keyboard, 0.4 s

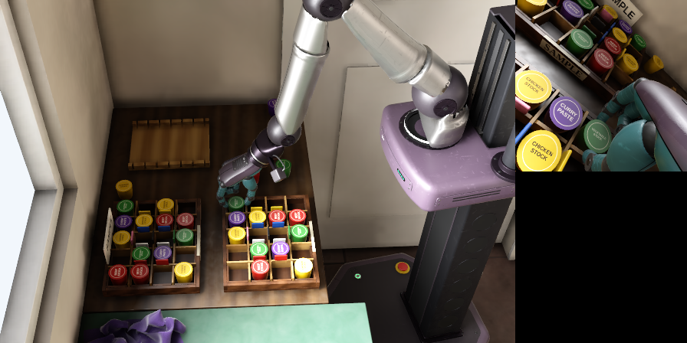R -50 1236 1090, 0 100 -1, -99 0 -14, 22, tips 15 21 124, 16 72 125, 7 44 66, -10 41 59, -22 40 54. Base. Camera 1287, 0 72 69, 100 0 0

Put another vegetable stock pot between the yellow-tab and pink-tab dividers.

> z6 thumb -1 -8 1 index 0 8 1 middle 0 0 1
